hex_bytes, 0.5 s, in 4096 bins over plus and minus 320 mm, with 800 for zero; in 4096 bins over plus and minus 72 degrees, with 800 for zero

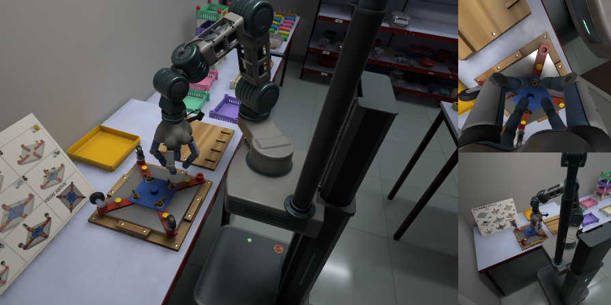R -112 628 695, 1 100 -1, -5 -1 -100, 42, tips 0 -30 157, 31 0 157, 0 31 158, -30 0 158. Base. Camera 754, 6 63 77, 100 -9 0

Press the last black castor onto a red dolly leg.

79A48881D7F38176CFBCC800800800800800800800800800800800800800800800
